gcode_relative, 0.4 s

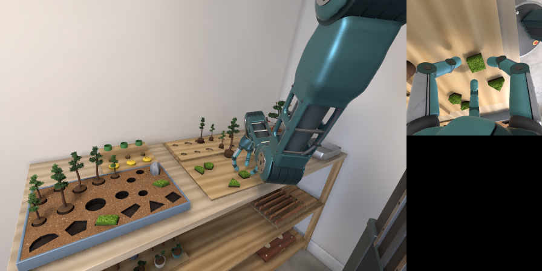R 288 -379 52, 0 0 -100, -20 98 0, 57, tips 0 -37 152, 32 18 152, -32 18 152. Base. Camera 94 365 477, 46 -81 -37, -84 -53 10

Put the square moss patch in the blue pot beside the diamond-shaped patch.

G91 G1 X-0.3 Y0.7 Z-17.6 A-0.4 B0.2 C0.5 S48.4
M100 (thumb) 0.0 4.4 -0.2
M100 (index) -4.2 -1.8 0.1
M100 (middle) 4.1 -2.5 -0.1
